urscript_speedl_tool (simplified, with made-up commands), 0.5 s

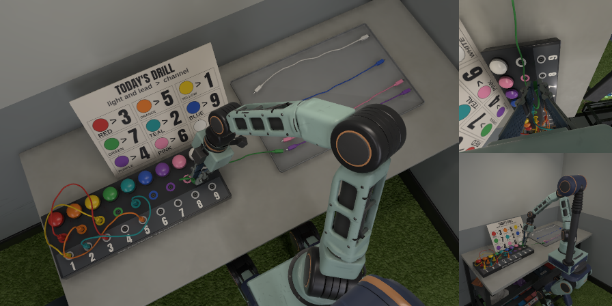R -97 1063 324, -31 93 -20, 56 1 -83, 11. Base. Camera 1178, -1 94 35, 100 1 0

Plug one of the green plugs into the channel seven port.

speedl(in_tool([-0.115, 0.028, 0.067, -0.02, -0.25, -0.04]), a=5)
rq_move(255)
set_base([0.000, 0.000, 0.000])
